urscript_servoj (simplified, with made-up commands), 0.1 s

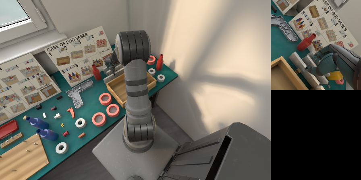R joints 42 28 8 110 57 20 -87, 482 -211 154, 0 0 -100, 100 0 0, 26, tips 12 20 104, 18 58 106, 3 59 105. Torso joints 532. Base. Head -49 57. Camera -14 107 771, 36 -41 -84, -75 -66 0
servoj([0.7401, 0.4948, 0.1407, 1.9121, 1.0006, 0.3576, -1.5214])
rq_move(173)
set_thumb([0.012, 0.020, 0.104])
set_index([0.018, 0.058, 0.106])
set_middle([0.003, 0.059, 0.105])
set_torso([0.532])
set_base([0.000, 0.000, 0.0000])
set_head([-0.8491, 1.0011])

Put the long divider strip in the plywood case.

set_thumb([0.012, 0.020, 0.105])
set_middle([0.004, 0.059, 0.105])
set_base([0.005, 0.021, -0.0804])
